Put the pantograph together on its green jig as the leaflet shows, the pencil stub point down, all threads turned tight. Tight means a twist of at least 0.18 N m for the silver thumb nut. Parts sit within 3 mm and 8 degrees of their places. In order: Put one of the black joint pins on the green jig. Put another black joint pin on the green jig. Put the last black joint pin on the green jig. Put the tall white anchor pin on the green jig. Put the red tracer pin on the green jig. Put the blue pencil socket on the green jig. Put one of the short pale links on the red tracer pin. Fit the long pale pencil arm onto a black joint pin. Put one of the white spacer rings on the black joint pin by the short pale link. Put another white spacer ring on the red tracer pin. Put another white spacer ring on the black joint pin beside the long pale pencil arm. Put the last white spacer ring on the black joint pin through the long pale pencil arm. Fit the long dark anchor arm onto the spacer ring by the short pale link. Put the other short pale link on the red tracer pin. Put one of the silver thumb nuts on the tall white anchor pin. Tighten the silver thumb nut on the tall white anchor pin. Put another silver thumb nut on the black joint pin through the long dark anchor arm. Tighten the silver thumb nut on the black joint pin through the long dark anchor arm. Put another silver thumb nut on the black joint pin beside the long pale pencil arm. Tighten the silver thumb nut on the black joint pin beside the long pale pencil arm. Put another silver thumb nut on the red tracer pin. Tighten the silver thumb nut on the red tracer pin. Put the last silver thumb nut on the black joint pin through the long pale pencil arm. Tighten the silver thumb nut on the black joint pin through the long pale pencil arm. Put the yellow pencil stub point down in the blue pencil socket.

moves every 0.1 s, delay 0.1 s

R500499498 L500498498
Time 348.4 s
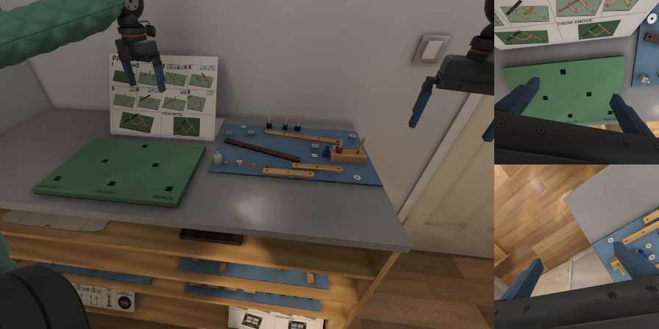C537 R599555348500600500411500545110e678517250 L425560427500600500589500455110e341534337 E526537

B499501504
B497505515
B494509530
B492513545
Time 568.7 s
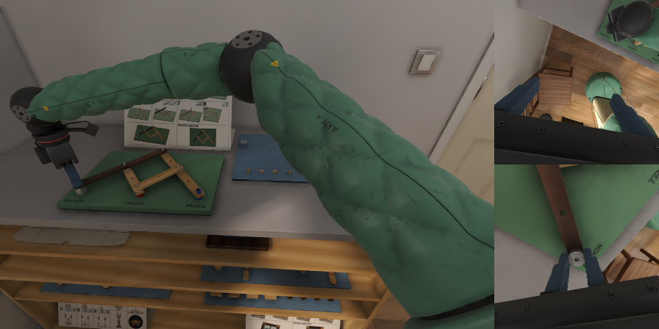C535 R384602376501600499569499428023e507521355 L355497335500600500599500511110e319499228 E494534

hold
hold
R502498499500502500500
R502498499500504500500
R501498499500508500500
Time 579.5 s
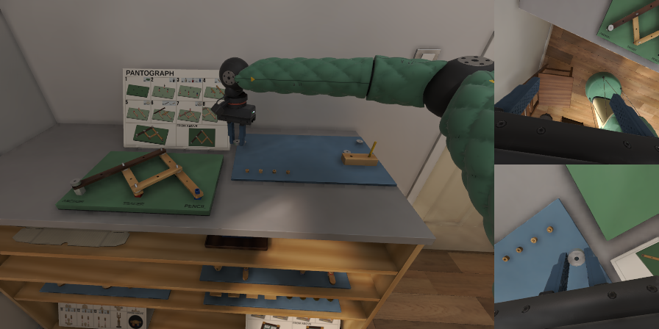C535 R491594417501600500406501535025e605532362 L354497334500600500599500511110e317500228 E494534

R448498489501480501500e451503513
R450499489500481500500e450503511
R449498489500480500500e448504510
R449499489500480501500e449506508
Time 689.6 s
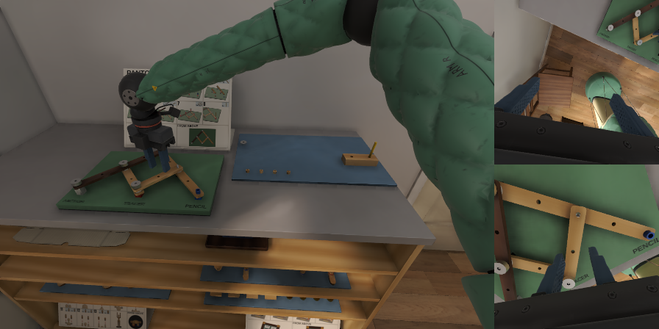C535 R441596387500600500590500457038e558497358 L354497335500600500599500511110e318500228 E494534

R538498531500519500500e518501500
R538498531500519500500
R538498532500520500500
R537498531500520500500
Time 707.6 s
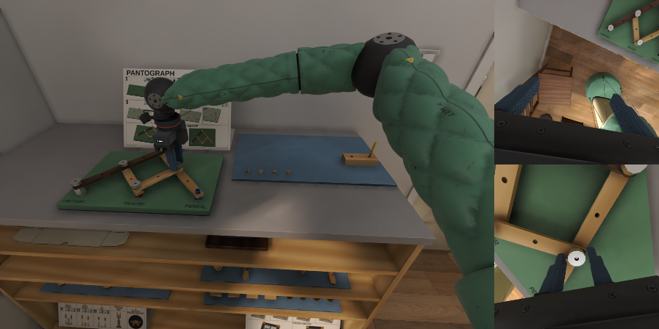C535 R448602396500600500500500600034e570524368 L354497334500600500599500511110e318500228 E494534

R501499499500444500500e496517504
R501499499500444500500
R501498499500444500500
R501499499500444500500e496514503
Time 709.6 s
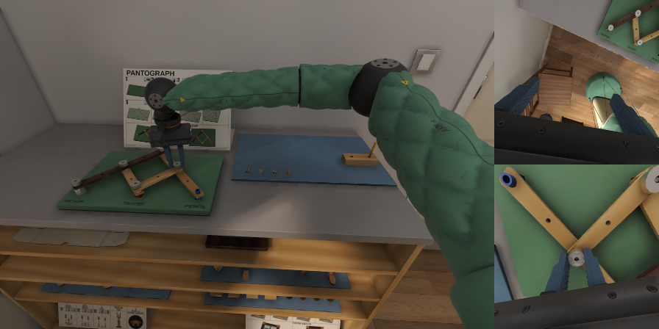C535 R448602396500600500400500491023e572533369 L354497334500600500599500511110e318500228 E494534

R501499499500556500500
R501499499500556500500
R502499499500556500500e492492499
R502499499501556500500
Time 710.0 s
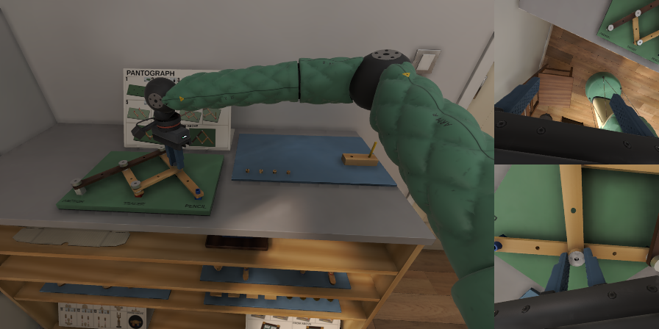C535 R448602396500600500424500565023e571530369 L354497335500600500599500511110e318500228 E494534

R502499499500556500500
R502499499500556500500
R502499499500555500500e490490498
R502499499500557500500
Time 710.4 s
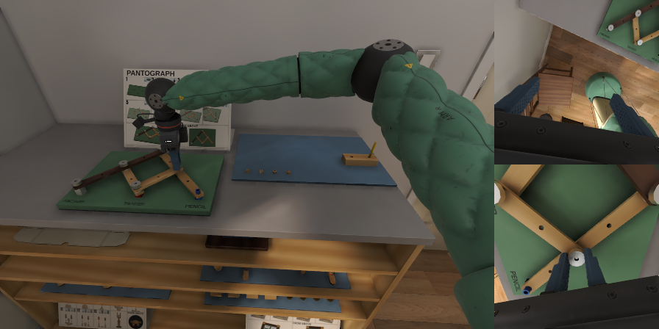C535 R448602396500600500493500600023e571525368 L354498335500600500599500511110e318500228 E494534

R501499499500555499500
R501499499500556499500
R501499499500555499500e488488497
R502499499500556500500
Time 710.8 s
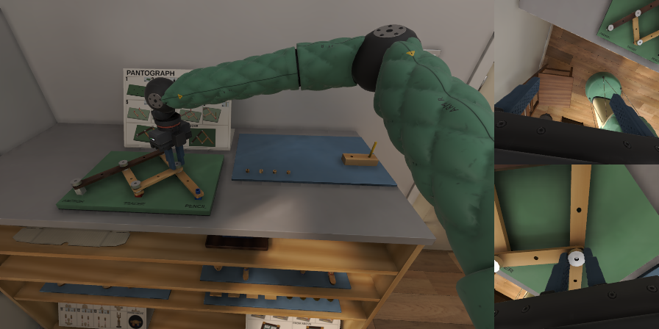C535 R448602396500600500567500574023e569519366 L354497335500600500599500511110e318500228 E494534

R502499499500557500500
R502499499500555500500
R502499499500556499500
R501499499500556499500e485486495
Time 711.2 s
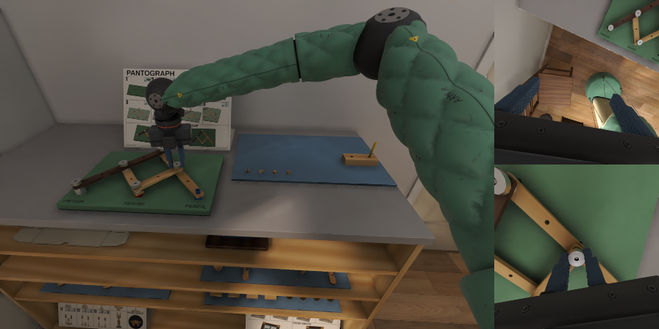C535 R448602397499600500600501503023e567512365 L354497335500600500599500511110e318500228 E494534

R501499499500556499500
R501499499500556500500
R502499499500556500500
R502499499500556500500e482484493
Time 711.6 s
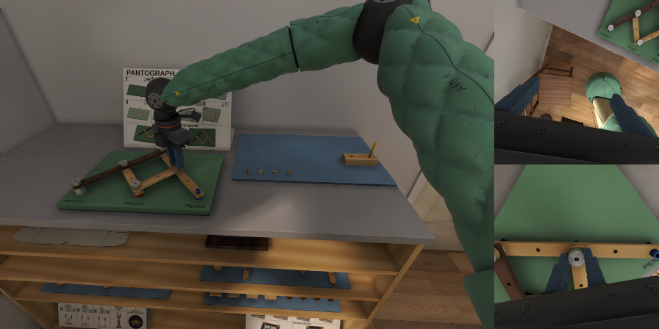C535 R448602397500600500572500431023e564505362 L354497335500600500599500511110e318500228 E494534

R501499499500552499500
R501499499500534499500
R501499499500514500500
hold
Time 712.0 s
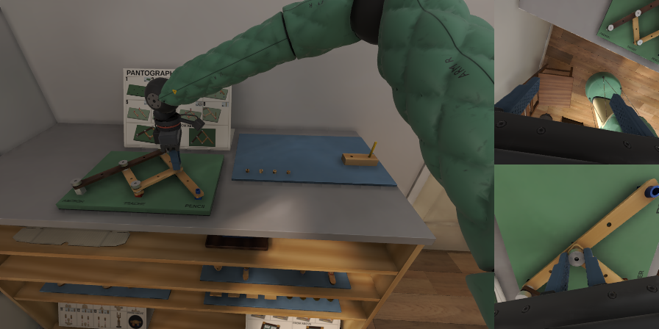C535 R448602397500600500513500401023e559497358 L354497335500600500599500511110e318500228 E494534

hold
R501499499500497500511
R501499499500492500500
R501499499500475500500
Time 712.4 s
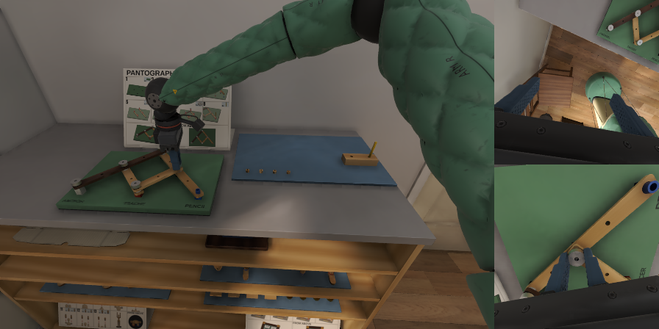C535 R448602397500600500511500401023e559497358 L354497335500600500599500511110e318500228 E494534

R502499499500456500500
R502498499500446500500
R501498499500444500500
R501498499500444500500
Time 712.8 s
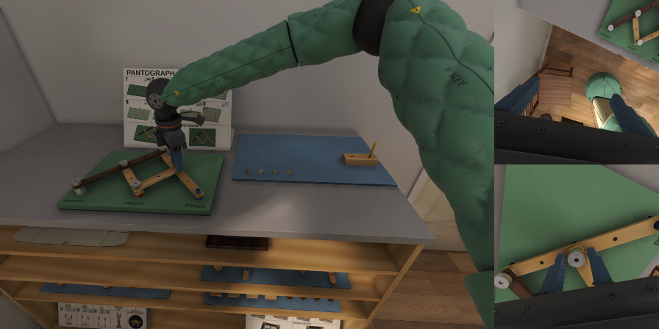C535 R448602396500600500567500426034e564505362 L354497335500600500599500511110e318500228 E494534

R501499499500444500500e501523509
R501499499500445500500
R500499499500443500500
R501499499500444501500
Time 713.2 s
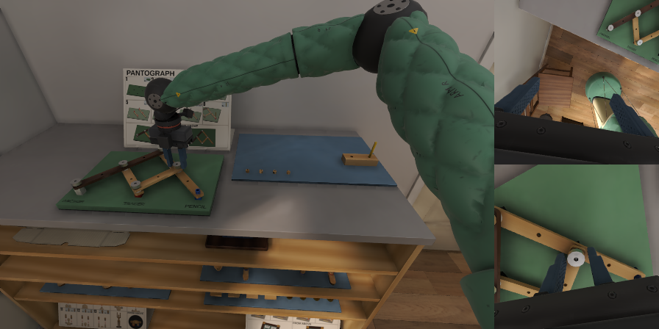C535 R448602396500600500599499487034e566511364 L354498334500600500599500511110e318500228 E494534

R501498499500444501500e500520506
R502498499500445500500
R501498499500444500500
R501499499500444500500
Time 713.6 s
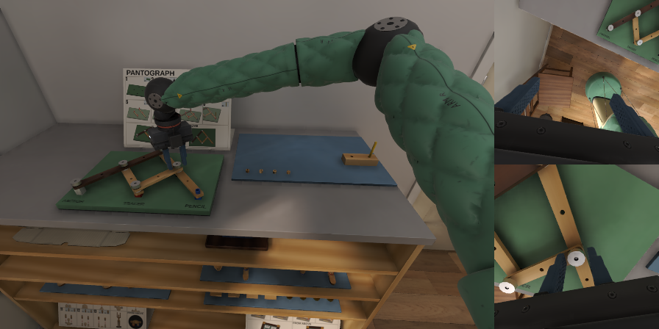C535 R448602396500600500578500562034e568517366 L354497334500600500599500511110e318500228 E494534

R501499499500444501500e498517505
R501499499500444501500
R501498499501445500500
R501499499500444500500
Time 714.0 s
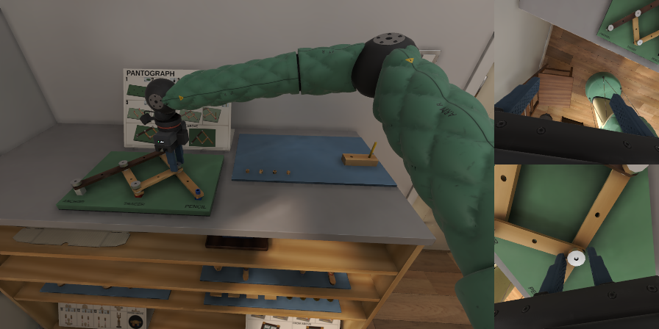C535 R448602396500600500500500600034e570525368 L354498334500600500599500511110e318500228 E494534

R501499499500444500500
R501499500500445500500e496514503
R501498499500445500500
R501498499500445500500
